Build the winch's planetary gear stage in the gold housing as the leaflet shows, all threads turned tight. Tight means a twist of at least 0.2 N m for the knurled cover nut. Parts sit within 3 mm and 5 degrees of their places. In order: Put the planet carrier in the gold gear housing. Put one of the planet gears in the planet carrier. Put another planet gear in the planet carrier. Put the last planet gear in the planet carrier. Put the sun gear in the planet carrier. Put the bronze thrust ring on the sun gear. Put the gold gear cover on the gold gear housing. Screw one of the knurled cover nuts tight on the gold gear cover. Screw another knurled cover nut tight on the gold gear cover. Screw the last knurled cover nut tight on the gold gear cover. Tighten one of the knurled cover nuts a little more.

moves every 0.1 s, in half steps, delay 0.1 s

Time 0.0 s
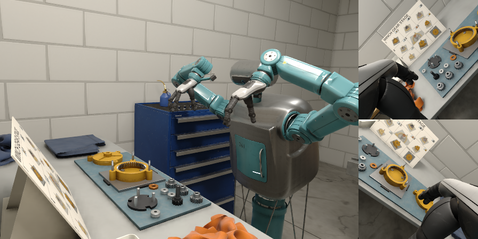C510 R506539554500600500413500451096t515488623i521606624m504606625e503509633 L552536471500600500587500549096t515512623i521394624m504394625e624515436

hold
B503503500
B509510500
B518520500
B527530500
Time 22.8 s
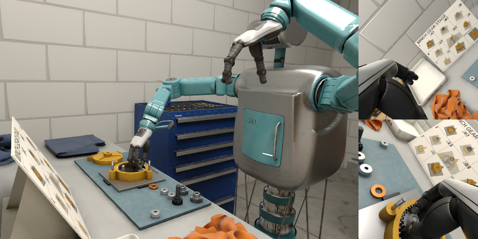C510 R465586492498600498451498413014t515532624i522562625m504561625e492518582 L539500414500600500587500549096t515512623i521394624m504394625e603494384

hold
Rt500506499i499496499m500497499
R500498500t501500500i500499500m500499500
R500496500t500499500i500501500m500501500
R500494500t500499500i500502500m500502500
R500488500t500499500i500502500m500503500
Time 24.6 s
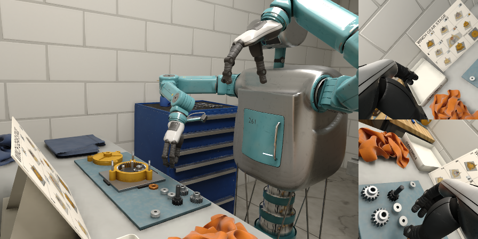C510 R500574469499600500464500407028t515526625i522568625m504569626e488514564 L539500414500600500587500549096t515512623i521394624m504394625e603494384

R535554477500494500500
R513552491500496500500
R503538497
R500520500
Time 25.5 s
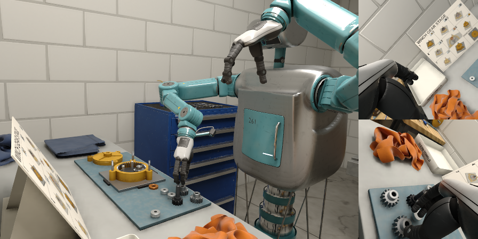C510 R506586465499600500468500405028t515526625i522568625m504569626e489523556 L539500414500600500587500549096t515512623i521394624m504394625e603494384

R501532503e502512501
R500522500
hold
R500504500
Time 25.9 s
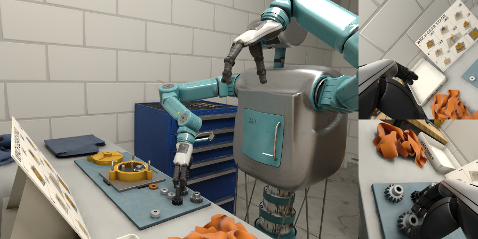C510 R506592465500600500469499405028t515526625i522568625m504569626e490525556 L539500414500600500587500549096t515512623i521394624m504394625e603494384

hold
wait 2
Rt500507500i500495500m500494500
hold
Rt500507500i500494500m500494500
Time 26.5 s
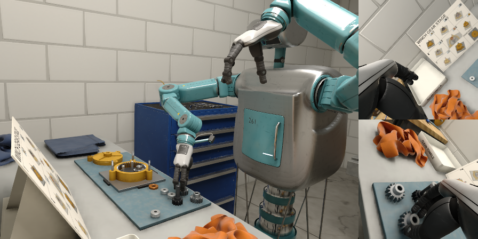C510 R506592465500600500469500405022t515529625i522565626m504566626e490526555 L539500414500600500587500549096t515512623i521394624m504394625e603494384

Ri500494500m500494500
Rt500500499i500499500m500494500
Rt500504499i499497499m500498499
Rt500511497i499495498m500499498
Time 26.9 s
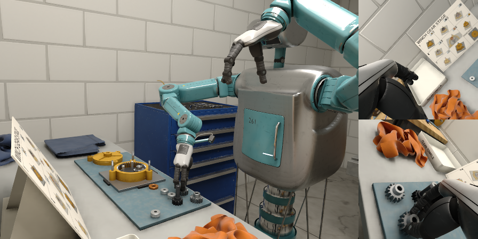C510 R506592465500600499469499405016t515530625i522562626m504560627e490526555 L539500414500600500587500549096t515512623i521394624m504394625e603494384

Rt501513496i499494498m500499498
Rt501512497m500497499
R500498500i500493498m500496499
R500486500
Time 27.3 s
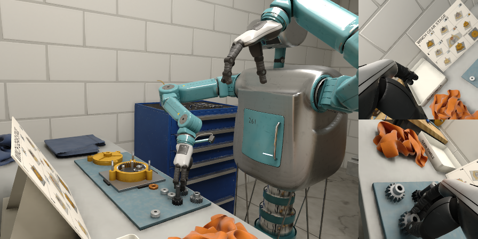C510 R506592465500600500469500405014t515533624i521562626m504562626e490526556 L539500414500600500587500549096t515512623i521394624m504394625e603494384

R500466500t501511497
R499440502i499492498m501496498
R497414503
R481408513t501513496i499491497m500495498e494438523
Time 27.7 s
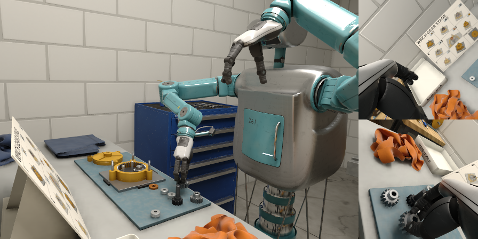C510 R506583465500600499469499405014t515533625i521562626m504562626e489522556 L539500414500600500587500549096t515512623i521394624m504394625e603494384

R459420532t501514496m500495498
R435446549501498498500
R419476560
R412496565500498500500
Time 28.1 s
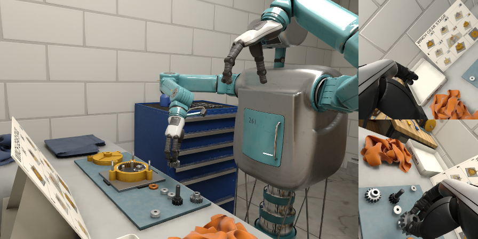C510 R496569473500600500469500405014t515533625i521562626m504561626e489511565 L539500414500600500587500549096t515512623i521394624m504394625e603493384

R410502566
R412502567e514494564
R412502567e515494553
R412502565e514500542
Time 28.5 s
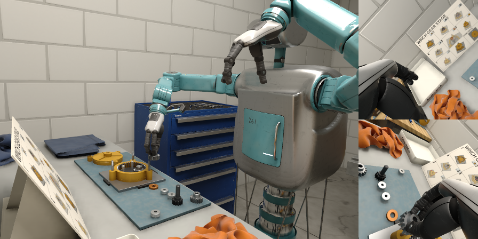C510 R478569488500600499470499405014t515533625i521562626m504561626e491511581 L539500414500600500587500549096t515512623i521394624m504394625e603494384

R413504563500498500500e514504537
R423512557
R437524546
R460532530
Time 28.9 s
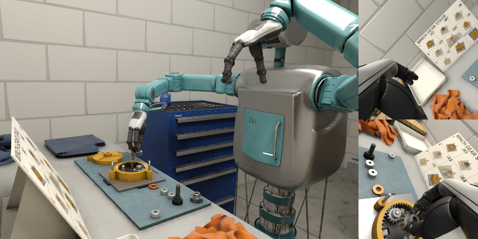C510 R461571500501600499471499404014t515533625i521562626m504561626e494511589 L539500414500600500587500549096t515512623i521394624m504394625e604493384

R483532514
R497524503
R500512500
hold
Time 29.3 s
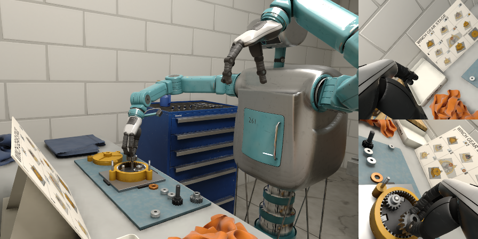C510 R457577503500600499471500404014t515533625i521562626m504561626e495514589 L539500414500600500587500549096t515512623i521394624m504394625e604493384

hold
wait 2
R503500499501500503500
R503504499
R502508501
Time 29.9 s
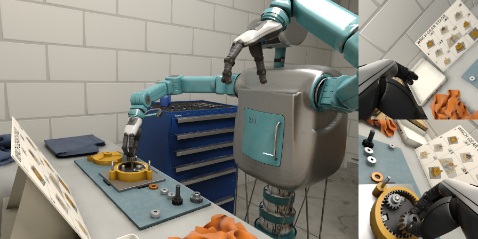C510 R457577503500600500471500404014t515533625i521562626m504561626e495515589 L539500414500600500587500549096t515512623i521394624m504394625e604493384

R500510500
R500510500
R500510500
R500510500
